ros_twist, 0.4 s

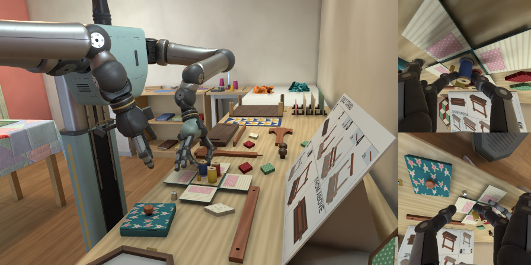R 398 -281 140, 17 24 -96, -57 81 10, 32, tips 0 -25 145, 23 101 131, 0 24 147, -23 103 129. L 463 -90 58, 38 -36 -85, 52 84 -13, 22, tips 0 21 145, 23 -83 143, 0 -19 147, -23 -83 143. Camera 812 -830 397, -41 87 -28, 91 41 -6

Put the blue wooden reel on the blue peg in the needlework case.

right_twist: {linear: {x: 0.000, y: 0.000, z: 0.000}, angular: {x: 0.00, y: 0.00, z: 0.00}}
right_gripper: {position: 0.032}
right_thumb: {thumb_x: 0.000, thumb_y: 0.000, thumb_z: 0.000}
right_index: {index_x: 0.000, index_y: 0.000, index_z: 0.000}
right_middle: {middle_x: 0.000, middle_y: 0.000, middle_z: 0.000}
right_ring: {ring_x: 0.000, ring_y: 0.000, ring_z: 0.000}
left_twist: {linear: {x: 0.001, y: 0.000, z: -0.003}, angular: {x: 0.00, y: 0.00, z: 0.00}}
left_gripper: {position: 0.025}
left_thumb: {thumb_x: 0.000, thumb_y: 0.008, thumb_z: 0.003}
left_index: {index_x: 0.000, index_y: 0.011, index_z: 0.006}
left_middle: {middle_x: 0.000, middle_y: -0.012, middle_z: 0.003}
left_ring: {ring_x: 0.000, ring_y: 0.011, ring_z: 0.008}
